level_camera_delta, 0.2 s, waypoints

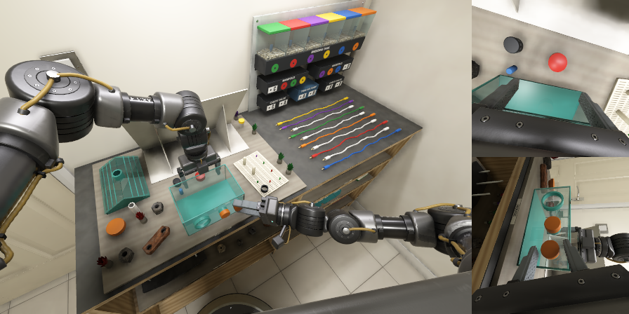R 11 567 293, -94 18 29, -22 -97 -12, 46. L -118 572 406, 0 100 0, 88 0 48, 110. Base. Head -9 49. Camera 1463, 0 75 66, 100 0 0

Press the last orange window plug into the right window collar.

R504498493500500500501 L499494500500500500500 B500500500
